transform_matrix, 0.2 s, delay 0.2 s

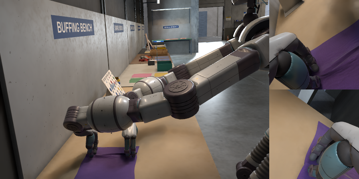R 635 393 19, 0 1 -100, -22 98 1, 10, tips 22 45 152, 30 75 153, 6 76 154. L 823 441 19, 1 0 -100, -22 98 0, 12, tips 22 -43 151, 29 -74 153, 6 -77 153. Base. Camera 272 1367 586, 31 -92 -24, -95 -31 -5
right matrix: -0.976 -0.218 0.001 0.635 -0.218 0.976 0.006 0.393 -0.003 0.006 -1.000 0.019; gripper: 0.010; thumb: 0.022 0.045 0.152; index: 0.030 0.075 0.153; middle: 0.006 0.076 0.154
left matrix: -0.976 -0.216 0.010 0.823 -0.216 0.976 -0.001 0.441 -0.009 -0.004 -1.000 0.019; gripper: 0.012; thumb: 0.022 -0.043 0.151; index: 0.029 -0.074 0.153; middle: 0.006 -0.077 0.153
base: 0.000 0.000 0.000

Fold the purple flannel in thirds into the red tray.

right matrix: -0.976 -0.219 0.001 0.636 -0.219 0.976 0.003 0.392 -0.001 0.003 -1.000 0.015; gripper: 0.022; thumb: 0.022 0.035 0.154; index: 0.030 0.078 0.154; middle: 0.006 0.078 0.155
left matrix: -0.977 -0.215 0.008 0.824 -0.215 0.977 0.000 0.442 -0.007 -0.002 -1.000 0.015; gripper: 0.007; thumb: 0.022 -0.048 0.150; index: 0.030 -0.072 0.153; middle: 0.006 -0.076 0.153
